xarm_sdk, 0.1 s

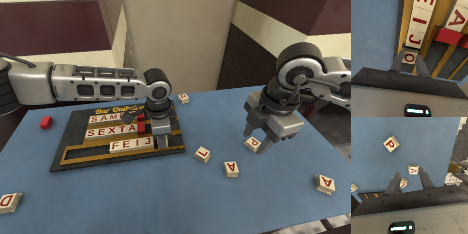R 369 -203 123, 1 0 -100, -96 -28 0, 48. L 440 44 36, 0 -1 -100, 99 17 0, 33. Base. Head 0 46. Camera 120 0 467, 70 0 -72, 0 -100 0
right.set_servo_cartesian([369.4, -203.2, 122.6, -179.8, -0.3, -73.7])
right.set_gripper_position(369)
left.set_servo_cartesian([440.2, 44.1, 36.1, -179.9, 0.3, 99.7])
left.set_gripper_position(253)
base.move(0.0, 0.0, 0.0)
head.move(0.0, 45.9)

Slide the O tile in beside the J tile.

right.set_servo_cartesian([369.5, -203.2, 122.5, -179.8, -0.3, -73.7])
left.set_servo_cartesian([438.2, 58.1, 35.1, -179.8, 0.4, 99.6])
left.set_gripper_position(168)
